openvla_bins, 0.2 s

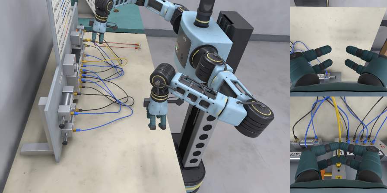R -260 -283 1259, -30 74 61, 12 66 -74, 0, tips 19 -4 109, 19 6 108, -19 5 109, -19 -4 108. L 33 103 890, -10 75 65, 12 66 -74, 28, tips 19 22 109, 19 -22 109, -19 -22 109, -19 22 109. Base. Camera 842, 11 -75 -65

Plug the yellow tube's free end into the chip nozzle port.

125 129 129 127 119 137 0 128 128 128 128 128 128 128 128 128 128 128 128 128 128 128 128 128 128 64 128 128 128 128 128 128 128 128 128 128 128 128 128 128 128
